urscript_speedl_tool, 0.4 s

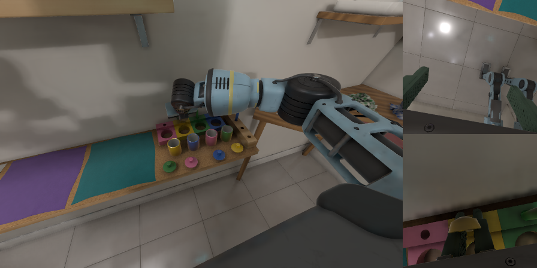R -94 374 473, -20 81 55, 94 0 33, 11. L -401 202 -10, 0 100 0, 94 0 35, 110. Base. Head -20 46. Camera 441, 0 72 70, 100 0 0

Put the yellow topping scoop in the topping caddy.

speedl(in_tool([0.000, 0.000, 0.000, 0.00, 0.00, 0.00]), a=5) # right
rq_move(167) # right
speedl(in_tool([0.000, 0.000, 0.000, 0.00, 0.00, 0.00]), a=5) # left
rq_move(0) # left
set_base([0.000, 0.000, 0.000])
set_head([0.00, 0.00])
